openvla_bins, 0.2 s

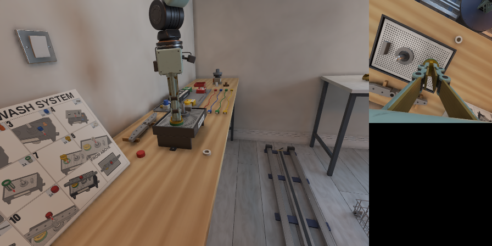R -32 -33 706, 7 92 39, -1 39 -92, 8. Base. Camera 1162, -7 -92 -39

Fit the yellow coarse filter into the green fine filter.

128 128 128 129 140 135 0 128 128 128
